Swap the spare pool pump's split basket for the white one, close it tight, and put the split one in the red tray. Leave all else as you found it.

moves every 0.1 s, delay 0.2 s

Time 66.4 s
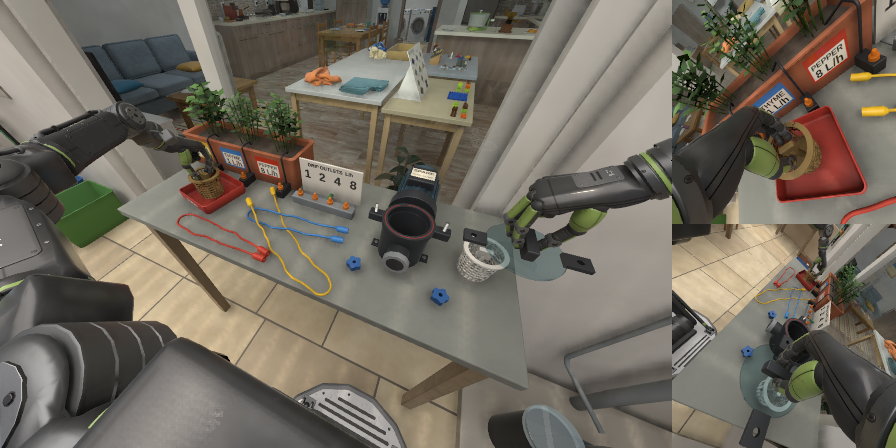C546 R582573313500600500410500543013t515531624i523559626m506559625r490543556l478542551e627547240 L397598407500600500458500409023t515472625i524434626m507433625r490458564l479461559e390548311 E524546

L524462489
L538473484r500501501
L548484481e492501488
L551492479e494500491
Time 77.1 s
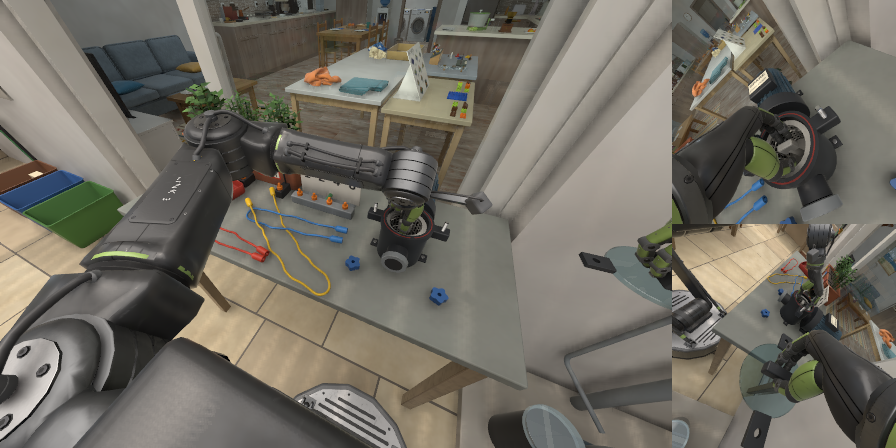C546 R625573299500600500410500543013t515530624i524557625m506559626r490543556l478542551e629548226 L541595344501600503457503410028t515475624i524431626m506431625r490459563l478460556e454544340 E524546

R469499516 L495467500500508500500t500508500i499492500m500492500
R461498520 L488462500500518501500r500500502l500500502e476484497
R456498522 L474466502499525500500e457489495
R455499523 L460475504499529500500
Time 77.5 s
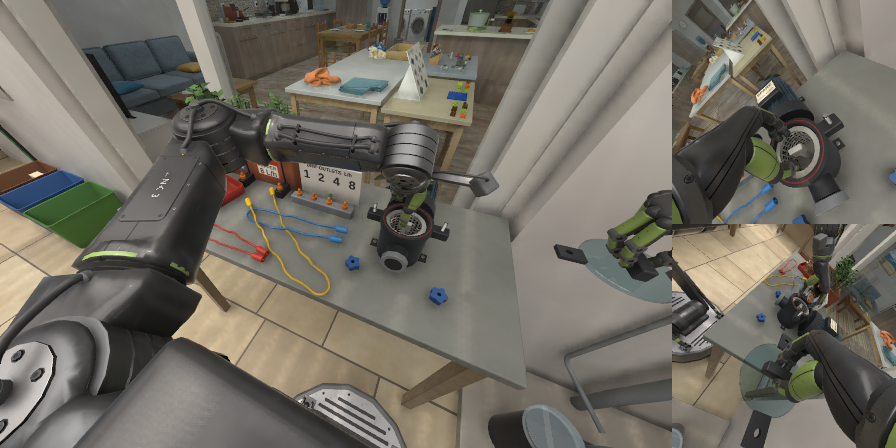C546 R613573306500600500410500543013t515530624i524557625m506559626r490543556l478542551e628548230 L539582344501600503446503416042t515481624i523424626m506424625r490459565l478460558e448539339 E524546

R454499524 L450486505499529500500l501500501
R455499523 L447494505499526501500
R455499523e490496528 L447498505500525501500
R456499523e488493529 L448498505500525500500l500501501
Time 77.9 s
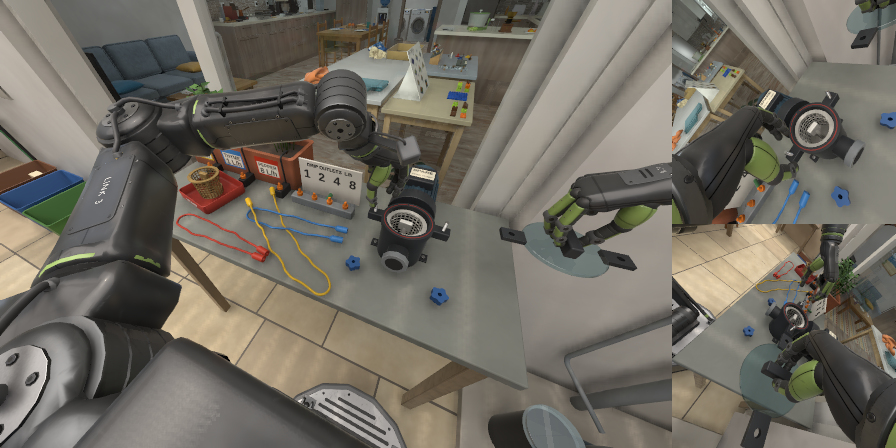C546 R592573318500600500410500543013t515530624i524557625m506559626r490543556l478542551e626548241 L517575346501600501414501449044t515483624i523423626m506423625r490459566l479460559e423542334 E524546

R456499523 L448498505499525500500
R456499523 L451498504499523501500
R456499523 L462498503500518501500
R456499523e480496530 L475498502500513500500
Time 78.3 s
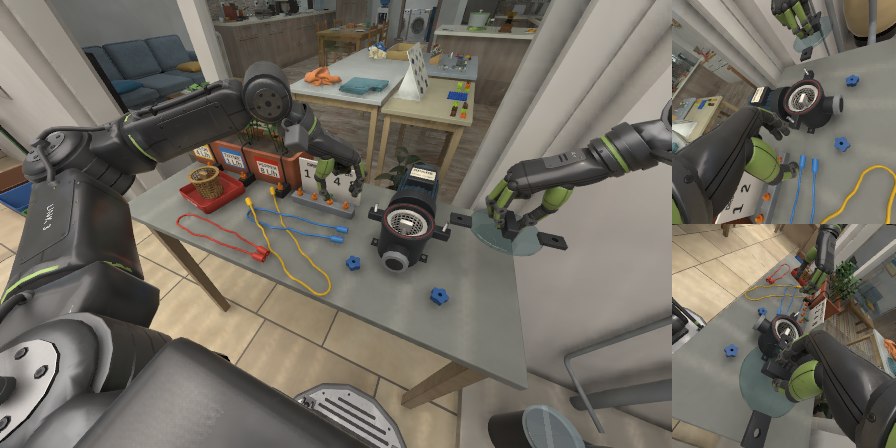C546 R576574328500600499410501543013t515530624i524557625m506559626r490543556l478542551e620546254 L498575349501600500402501479044t515483624i523423626m506423625r490460566l479461560e404548324 E524546

R457499523e477492530 L488499501500507501500
R457499523 L497499499
R458499522
R461500520 L501498498500500500500
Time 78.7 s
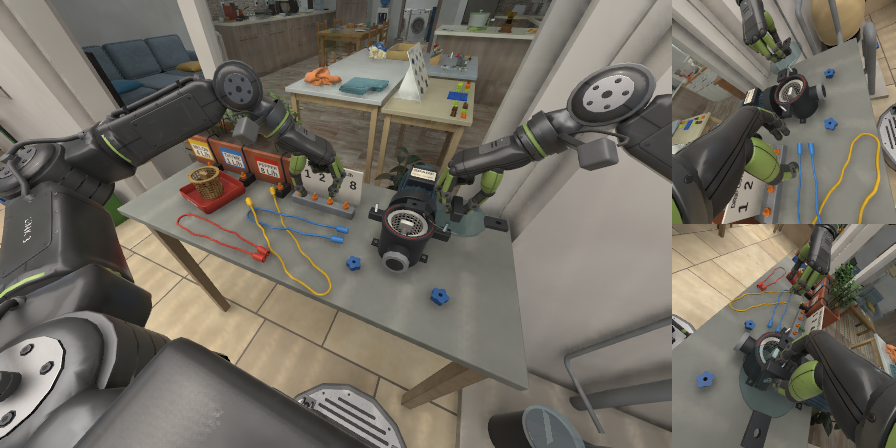C546 R554574341501600499410501543013t515530624i524557625m506559626r490543556l478542551e610543268 L491574349500600500400500491044t515483624i523423626m506423625r490460566l478461560e401549322 E524546

R473506513501500501500
R486511506
R496508501
L501499499
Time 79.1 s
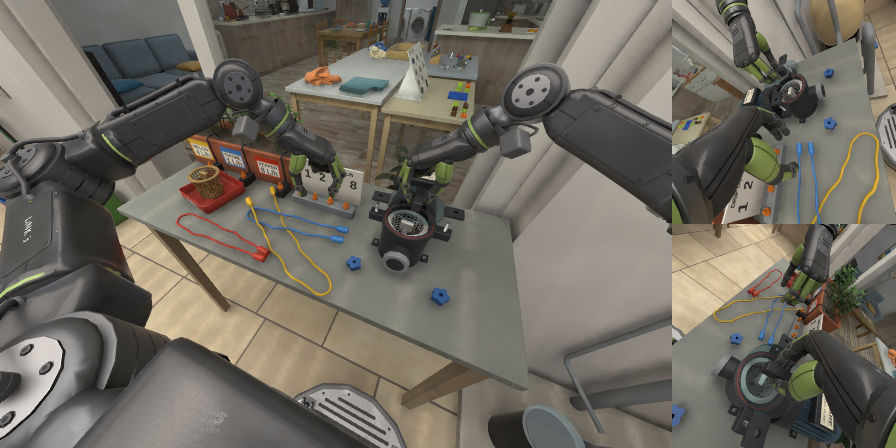C546 R544577346500600500410500543013t515530624i524557625m506559626r490543556l478542551e603544276 L491574349501600499400501491044t515483624i523423626m506423625r490460566l478461560e401549321 E524546

hold
hold
hold
hold
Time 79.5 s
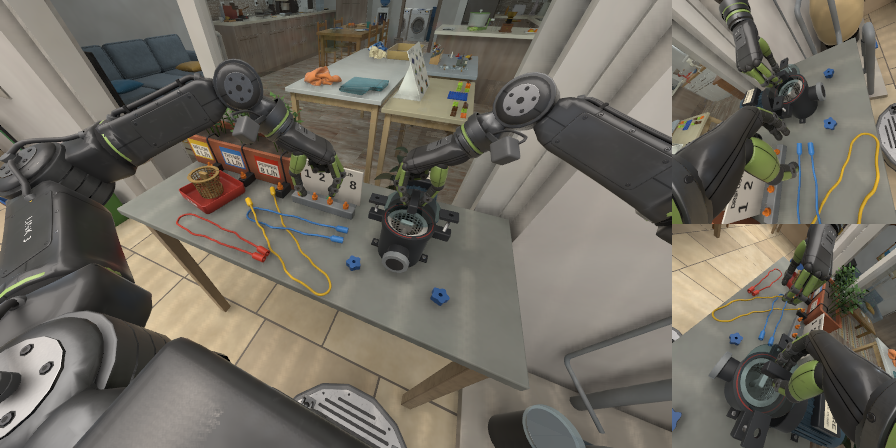C546 R544577347500600500410500543013t515530624i524557625m506559626r490543556l478542551e602545276 L491574349501600500400500491044t515483624i523423626m506423625r490460566l478461560e401549322 E524546

R502498498 L502499498
R503498498
L502499498
hold
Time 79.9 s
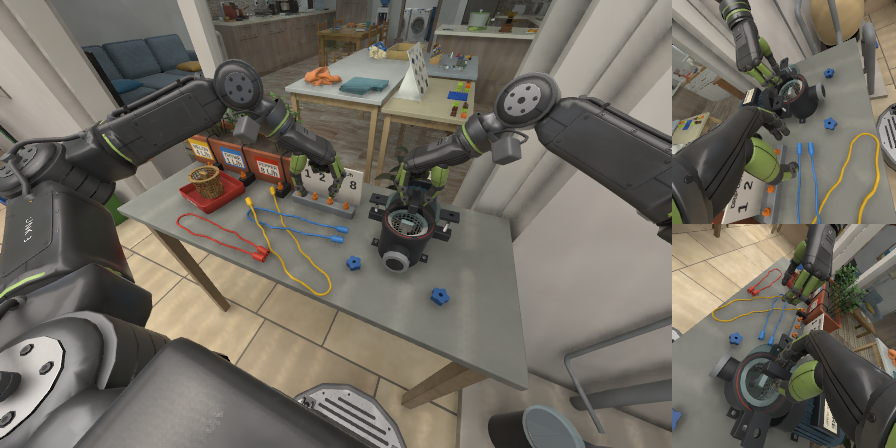C546 R545577346500600500410500543013t515530624i524557625m506559626r490543556l478542551e603545276 L491574349501600499400501491044t515483624i523423626m506423625r490460566l478461560e401549322 E524546

hold
R500502498502503499500
R500504498503505499500
R500503498e504498496
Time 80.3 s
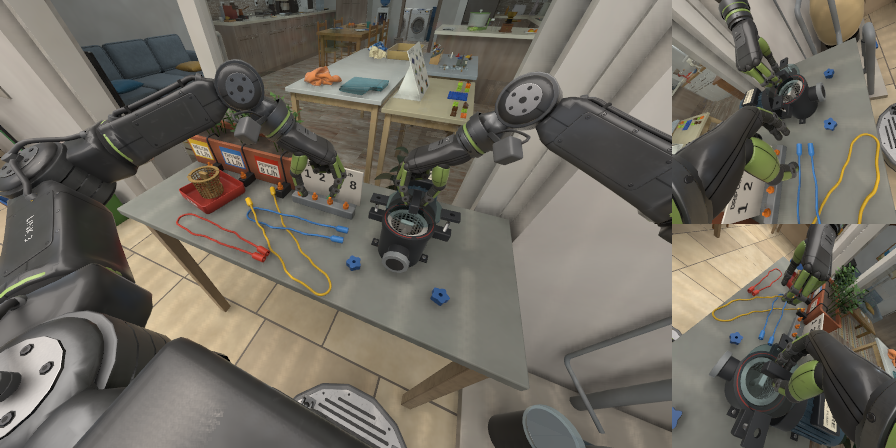C546 R545578346501600501411500545013t515530624i524557625m506559626r490543556l478542551e603545275 L491575349501600499400501491044t515483624i523423626m506423625r490460566l478461560e401549322 E524546

R501502498501501500500
R500504499
R500508499
R500506498
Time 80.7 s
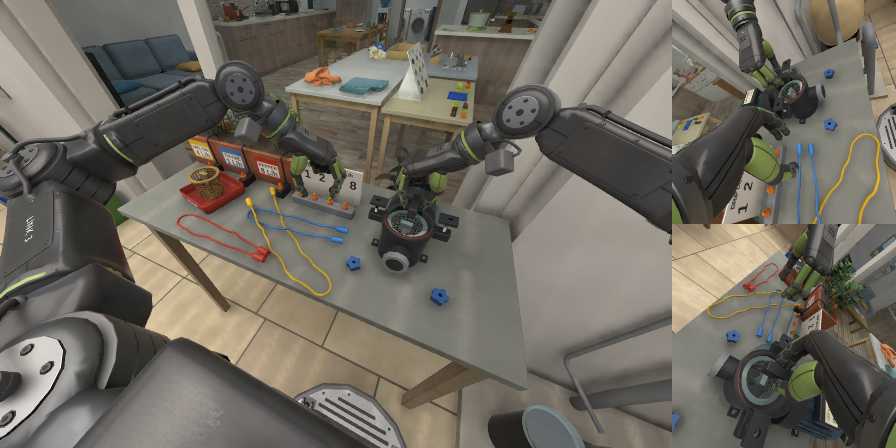C546 R545581346501600503412500548013t515530624i524557625m506559626r490543556l478542551e605545274 L491575349501600500400501491044t515483624i523423626m506423625r490460566l478461560e401549322 E524546

hold
Rt504518494i497488495m500494497
hold
R500499499
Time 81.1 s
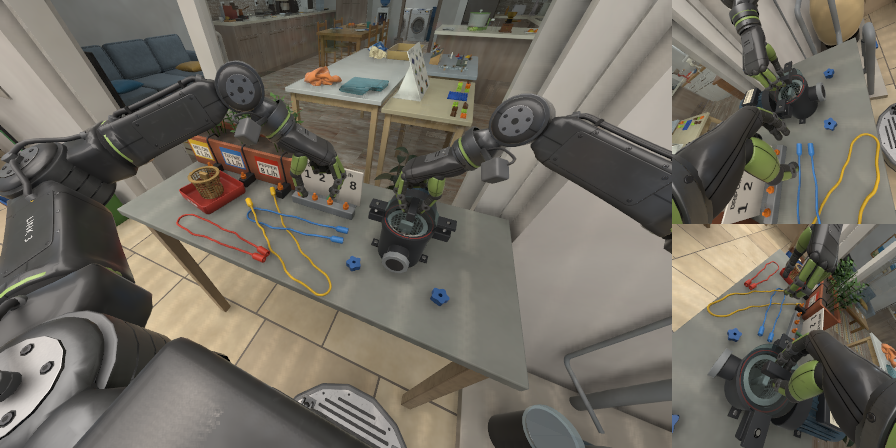C546 R545582346501600503412500548013t515530624i524557625m506559625r490543556l478542551e605546274 L491575349501600499400500491044t515483624i523423626m506423625r490460566l478461560e401549322 E524546

R500503499
R500507499
R501509499
R501508499t503513496i498491497m500496498
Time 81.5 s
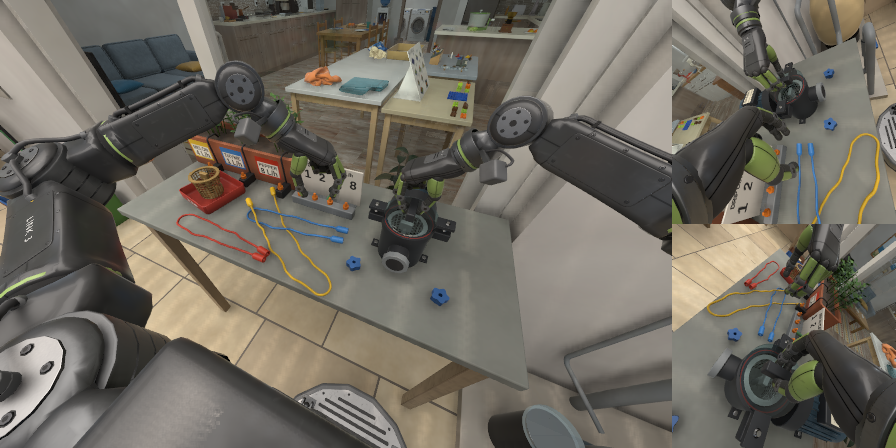C546 R544584346501600503412500548013t515530624i524557625m506559625r490543556l478542551e605547274 L491575349501600500400501491044t515483624i523423626m506423625r490460566l478461560e401549322 E524546

R501505499t501505499i499497499m500499499
Rt500499500i500501500m500501500
Rt500497500i500503500m500503500
Rt500495500i500505500m500505500
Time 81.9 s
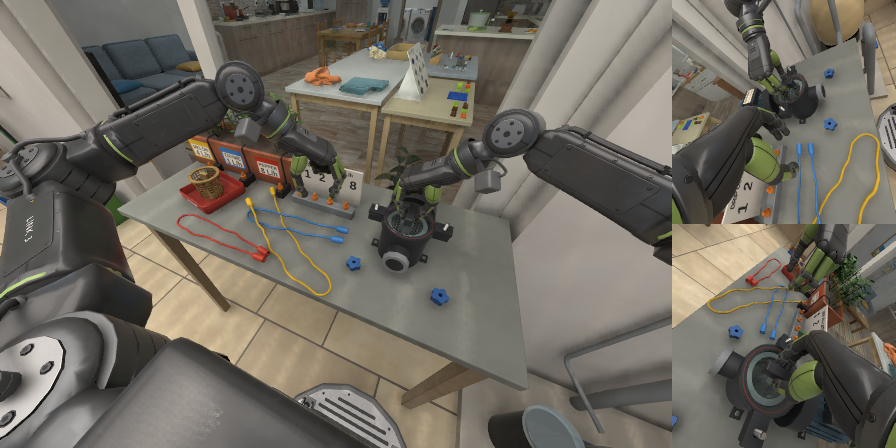C546 R545587346501600503412500548015t515529624i524559626m506560625r490543556l478542551e605548274 L491575349501600500400501491044t515483624i523423626m506423625r490460566l478461560e401549322 E524546

Rt500491500i500512500m500510500r500498504l501498502
Rt500496500i500510500r500499503l500499503
R500499498t500499500i500506500r500498506l500498506
Rr500499504
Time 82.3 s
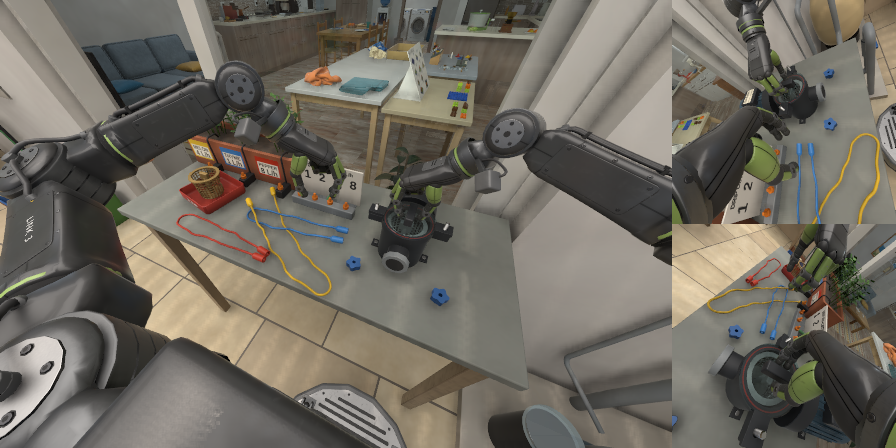C546 R545587346501600503412500548032t515522624i524569626m506569625r490542558l478540553e605548274 L491575349501600500400501491044t515483624i523423626m506423625r490460566l478461560e401549322 E524546

R500498499t500496500i500505500m500505500r500500504l500500503 L501500498500499500500
R501489499t500495500i500506500m500506500r500500502l501500502 L505506494500493500500
R501477497r500500502 L510514490500485501500
R503466491500502500500r500500502e503481494 L516523485500476501500
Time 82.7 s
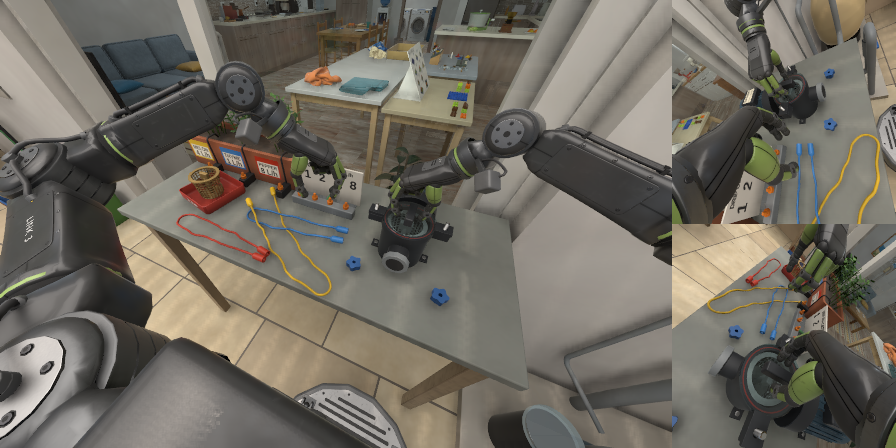C546 R545585346501600503412500548040t515519624i524574626m506574625r490541563l478539558e605548274 L492576349501600499401500486044t515483624i523423626m506423625r490460566l478461560e401549321 E524546

R507463483500503500500r500500502l500500501e507479490 L521530481500469500500
R513481472499503500500r500499501e517490481 L524533478501467500500
R517504462499503500500r500499501e526504472 L524533479501466500500e527508521
R519521458499503501500e529511467 L524532480500465500500e539514527
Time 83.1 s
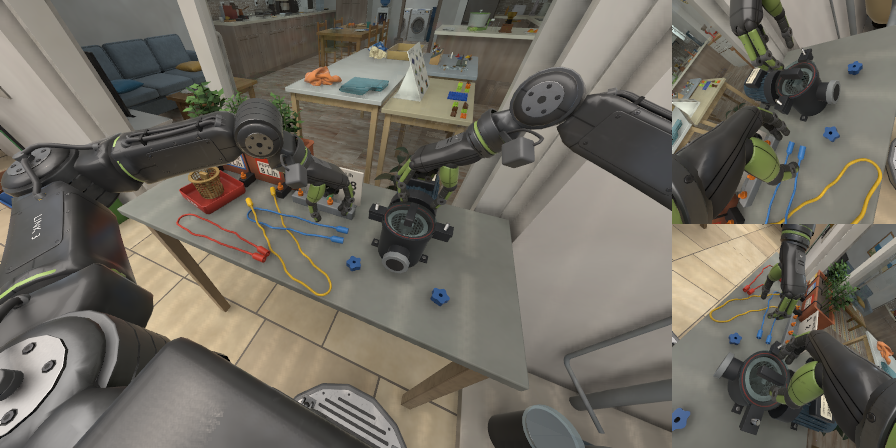C546 R547573340501600502414500550044t515518624i524576626m507576625r490541566l478539559e609541269 L500589341499600499415499447044t515483624i523423626m506423625r490460566l478461560e404550324 E524546

R518528459499502501500e528514464 L523532481500466500500e549516528
R517531460499502500500e524515464 L519525484501472499500e546513522
R516533461499502500500e521517464 L513518488501480499500
R512537466499502500500e518518466 L507509493500488499500
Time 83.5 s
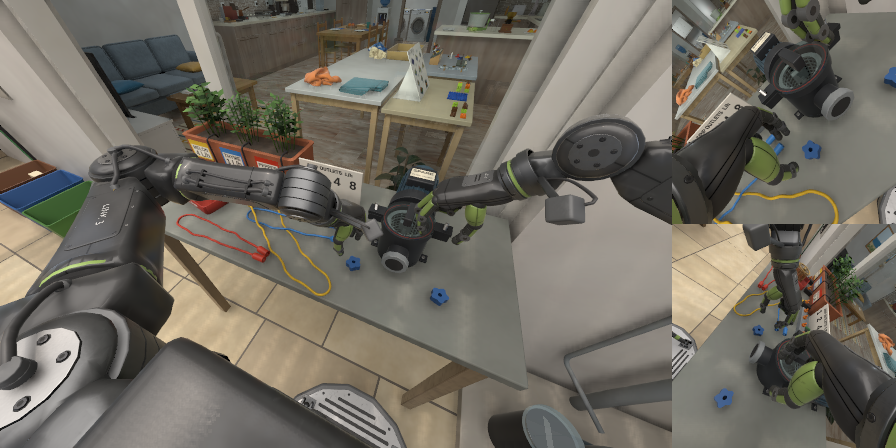C546 R554585322501600501416500554044t515518624i524576626m507576625r490540566l478539560e621547253 L509603333500600500449500414044t515483624i523423626m506423625r490460566l478461560e422556335 E524546

R509541475499502501500e512518474
R505537486499502501500
R501527494
R499515498
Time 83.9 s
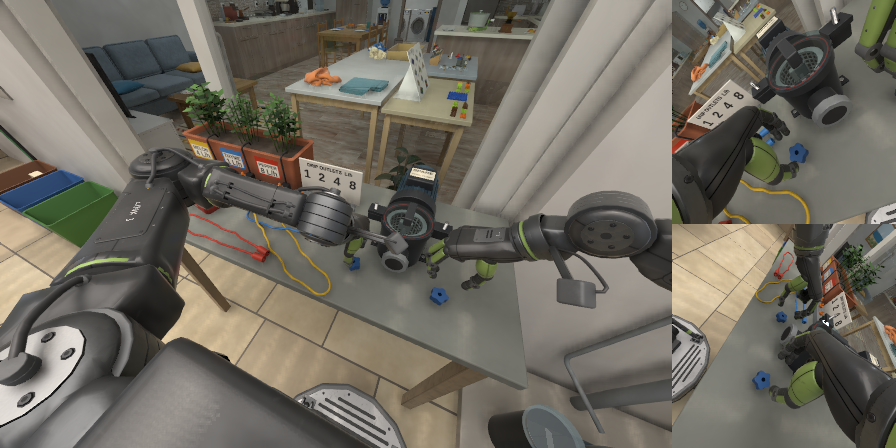C546 R559602311500600500418500557044t515518624i524576626m507576625r490540566l478539560e626554242 L511605332501600500459500409044t515483624i523423626m506423625r490460566l478461560e428558337 E524546

R500505499
hold
hold
hold
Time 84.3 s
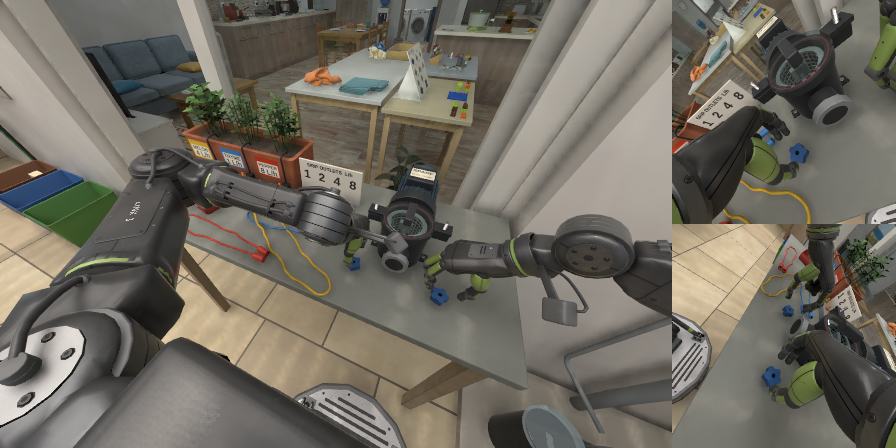C546 R559606310500600500418500557044t515518624i524576626m507576625r490540566l478539560e626556241 L511605332501600500459500409044t515483624i523423626m506423625r490460566l478461560e428558337 E524546

hold
R499499500
R498499500 L499500500
L498500500500500501500
R499499500
hold
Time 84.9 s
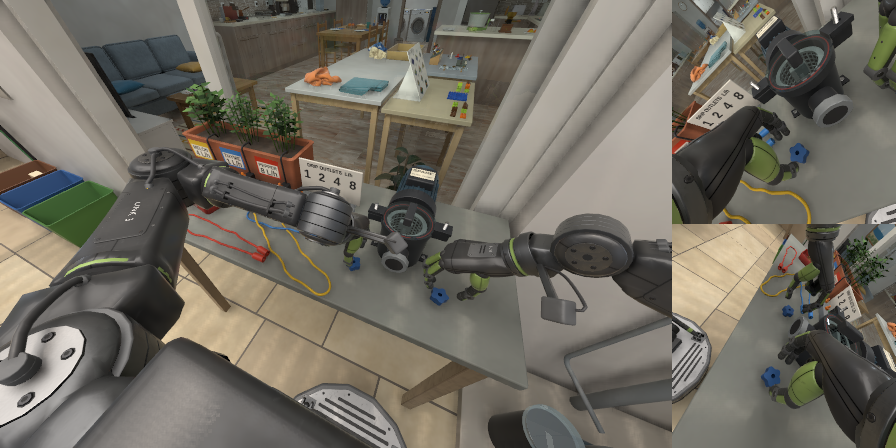C546 R558606310500600500418500557044t515518624i524576626m507576625r490540566l478539560e626556242 L511605332500600500459500409044t515483624i523423626m506423625r490460566l478461560e428558337 E524546

hold
R499506501 L501505498
R499514502501501500500 L502512497
R500516502 L502514498501501500500
R500514501 L501513498
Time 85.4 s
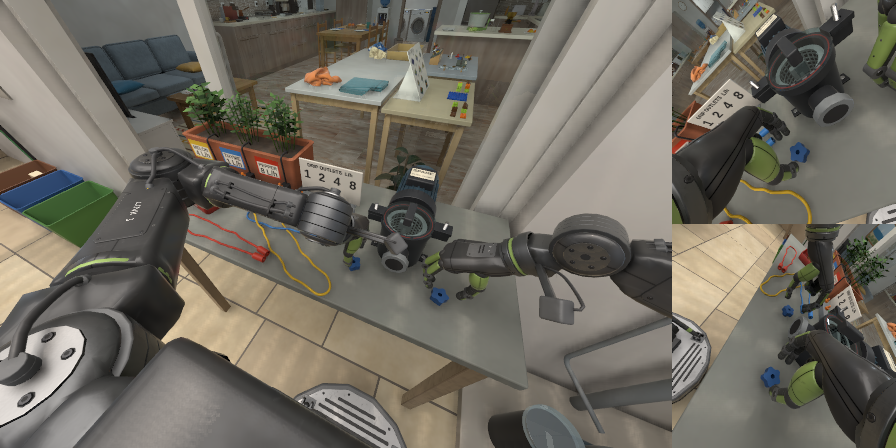C546 R558608311500600500418500557044t515518624i524576626m507576625r490540566l478539560e626558242 L511607332500600500459500409044t515483624i523423626m506423625r490460566l478461560e428559337 E524546

R499512500 L500511498
R499510499t500506500i500494500m500494500 L499509499t500494500i500506500m500506500
R499506499t500512500i500487500m500488500 L499505500t500488500i500512500m500512500
Rt500512500i500487500m500488500 Lt500489500i500512500m500512500
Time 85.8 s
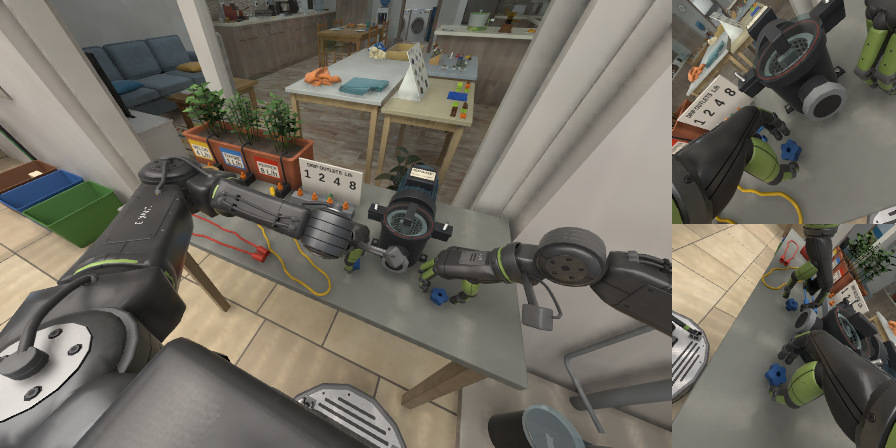C546 R558615312500600500418500557043t515518624i524576626m507576625r490540566l478539560e626561242 L511613331500600500458500409043t515482624i523424626m506424625r490460566l478461560e429563337 E524546

R500500499t500503499i499498499m500499499 L500500499t501500500i500501500m500501500
Rt501511497i499498498m499498498r500500498l501500498 Lt501492498i500502499m500501498r500500498l500499498
Rt502519495i498495498m499494497r500500497 Lt502484496i499505498m500505497r500500497l501500497
Rt502519495i499492498m500491497r500500497l501500497 Lt502481495i499508498m500508497r500500497l501499497
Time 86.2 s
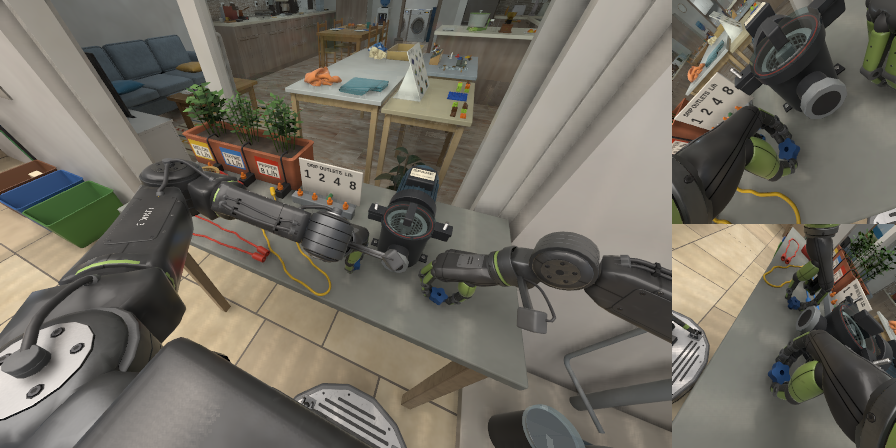C546 R558616311500600500418500557030t515523625i524568626m507569625r490540566l478539560e626561242 L512614332500600500458500409031t515477625i524431626m506431626r490460566l478461560e429563337 E524546

Rt502519495i499489498m500490497r500500497 Lt501483495i499509497r500500497l501499497
Rm500489497r500500497l501500497 Lt501481495i499511497m500510497r500500497
R500498500r500500497 L499498499r500500497l500500498
R500490499500498500500r500500497l500500498 L499490499500498500500r500500497l500500498
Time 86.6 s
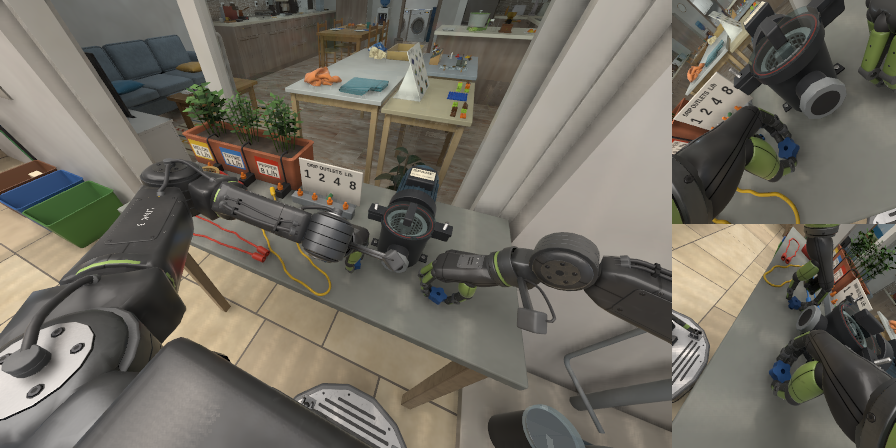C546 R558616311500600500418500558028t515526624i524568625m506569625r490540562l479539556e626561242 L512614332500600500458500409028t515475624i524431625m506431625r490459562l479460556e429563337 E524546

R500480500500496500500r500501497l500500498 L500480500500494499500l500500498
R500468502500490500500 L502468502500483499500r500499497l500499498
R501459506500484499500r500501498l500501498e495483514 L503460505500473500500e534471510
R502455513500481499500e491482522 L507456510500467501500e538451508
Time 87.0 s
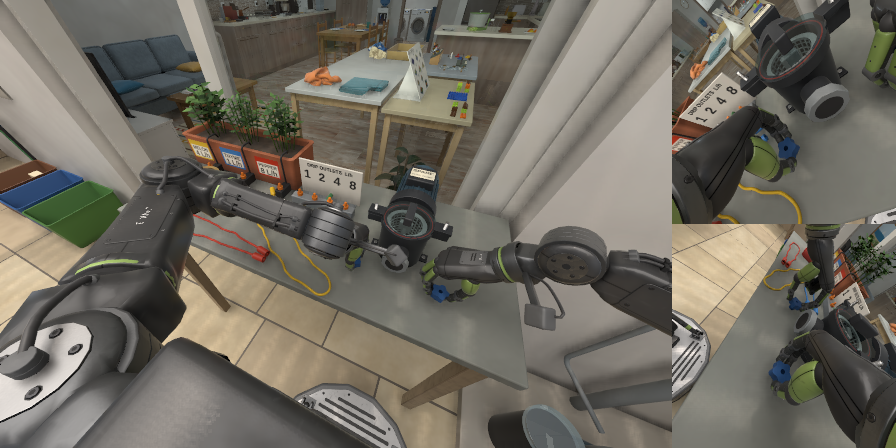C546 R559610312500600500416500554028t515525624i524568626m506569625r490540558l479539553e626558243 L511608332501600500465500406028t515475624i524432625m507431625r490460559l479460553e432560338 E524546

R503455520499479499500e486485530 L511455516500464501500t502481495r499499498l500499498e541439501
R503458527499478500500t501520494r499501499l500501499e480486537 L514456522500463500500e537441495
R503462533500479500500 L516460526500464500500e535449490
R503466536500480499500 L517465528500466500500e535453485
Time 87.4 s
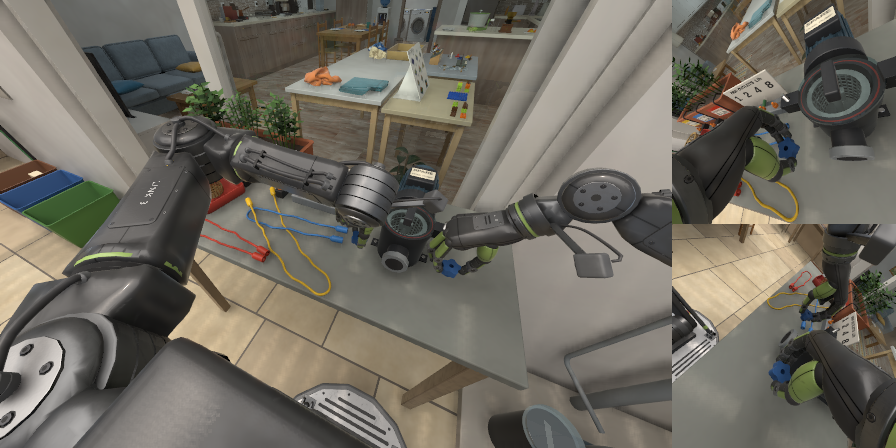C546 R560591319500600500404500526028t515525624i524568626m506569625r490541557l479540552e620551256 L515590338500600500515500401028t515475624i524432625m507431625r490458556l478458551e449537339 E524546

R503470535500482499500r500502499l500501500 L516469528500469500500e535459482
R502476527500486500500 L513475523500476500500e529471484
R502483518500491500500 L509483515500483499500e521482488
R501492508500495499500 L504491507501492499500e511492494
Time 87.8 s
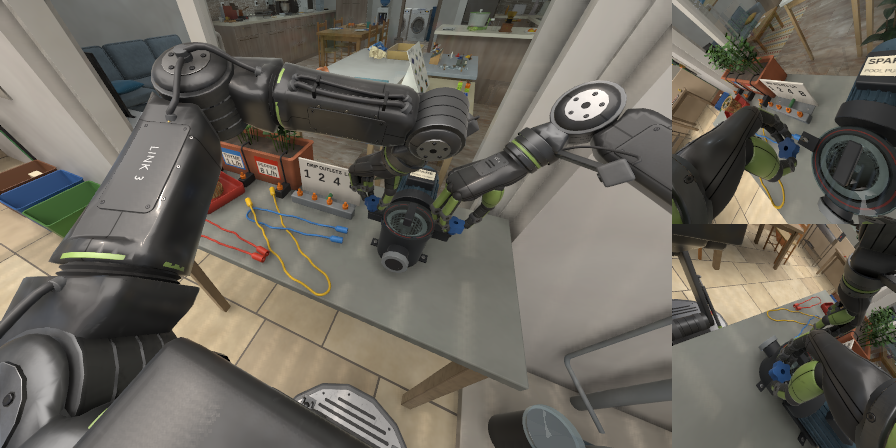C546 R561577334500600500400500498028t515526624i524568626m506569625r490543556l478542551e606545272 L522576350500600500560500420028t515475624i524432625m507431625r490458556l478458551e463519331 E524546

R500497502 L501496501501498500500
L499499499
hold
hold
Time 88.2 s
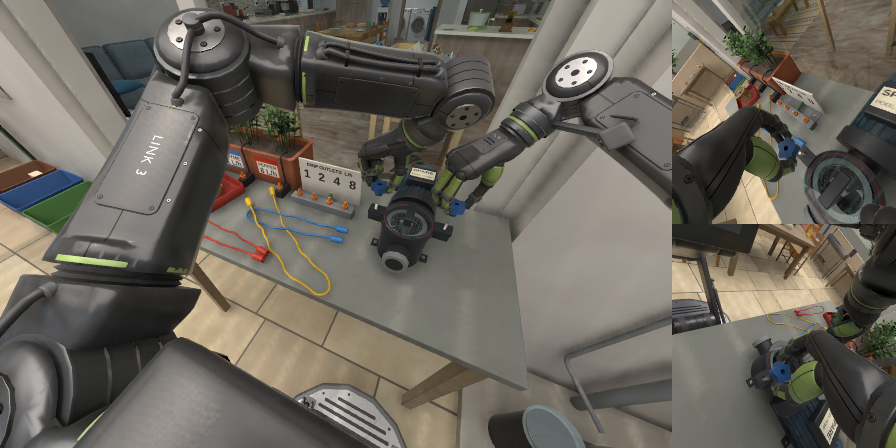C546 R562574338500600500400500491028t515526624i524568626m506569625r490543556l478542551e603543275 L524572353500600500568500427028t515475624i524432625m507431625r490458556l478458551e466517330 E524546

hold
hold
R499500498
hold
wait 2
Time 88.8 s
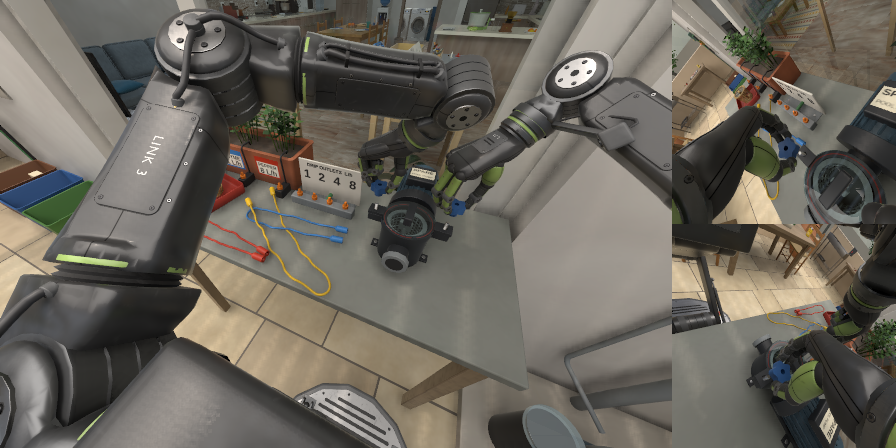C546 R562574337500600500400500491028t515526624i524568626m506569625r490543556l478542551e603544275 L524573353500600500568500427028t515475624i524432625m507431625r490458556l478458551e466517330 E524546

R500505499501500501500 L500506500499500500500e503498499
R501511499501500502500 L500512500499500501500e505496497
R501512499 L500512499499500501500e505497497
R500510499501500501500 L500510499e504498498
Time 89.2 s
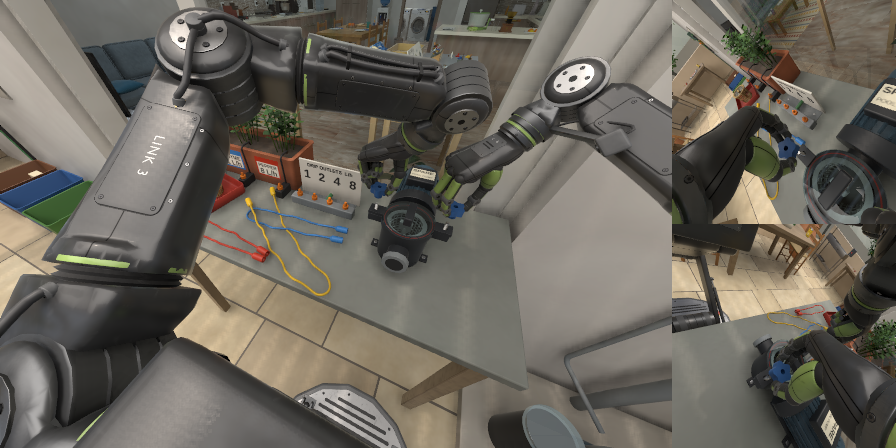C546 R562577337499600501400499491028t515526624i524568626m506569625r490543556l478542551e604545274 L525576353500600499568500427028t515475624i524432625m507431625r490458556l478458551e467516329 E524546

R499509499 L499508499e503498498
R499508499 L499508499e503499499
R499508499 L499508499t503481495r500499500e503501500
R499507499 L500507499
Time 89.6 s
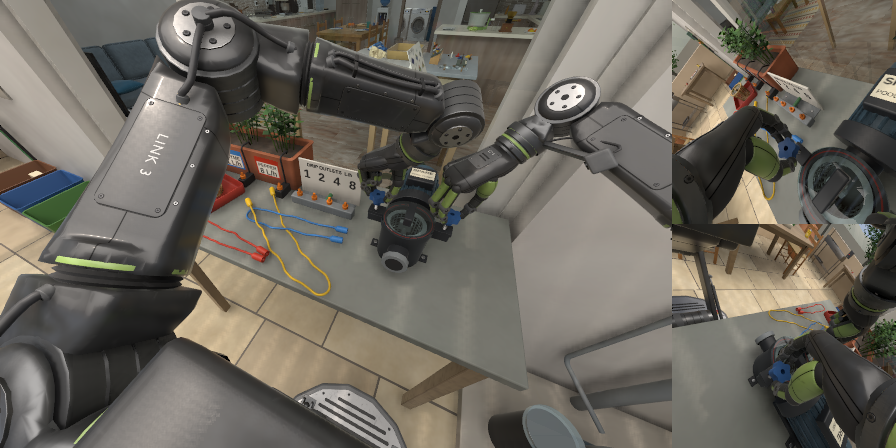C546 R562582337498600502400498491028t515526624i524568626m506569625r490543556l478542551e605548273 L524580353499600499568500427028t515475624i524432625m507431625r490458556l478458551e468515328 E524546

R500504499 L500505499
R500500499
L500499499
hold
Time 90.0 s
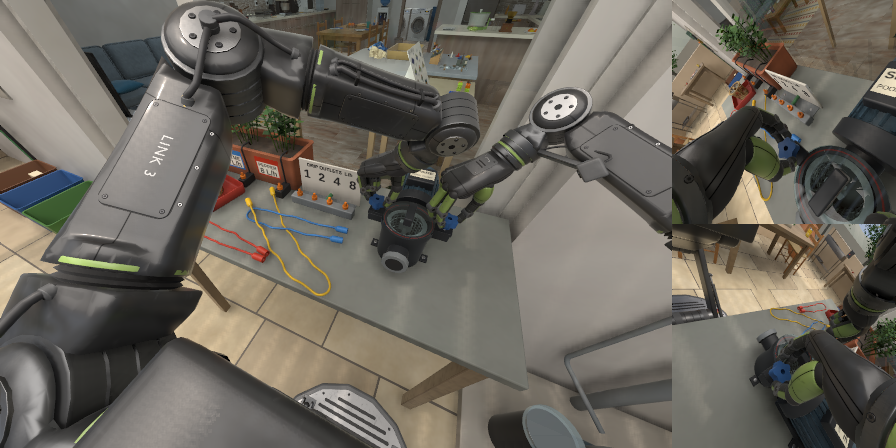C546 R562584338498600502400498491028t515526624i524568626m506569625r490543556l478542551e606549273 L525583353499600499568500427028t516475624i524432625m507431625r490457556l478458551e468516329 E524546

R499499499500504500500t502523493i498489496m500488495 L500499499500504500500t502477493i498512497m499511496
R499499499500523500500t503526491i498487496m499486494 L500499499500523499500t503473491i498514496m499513495
R499499499500543500500t503527491 L500499499500543499500
R498499498501551500500e528489466 L499499499501550500500t503473491e457499504
R497499499501551500500e520470468 L499499499501550500500i498515496
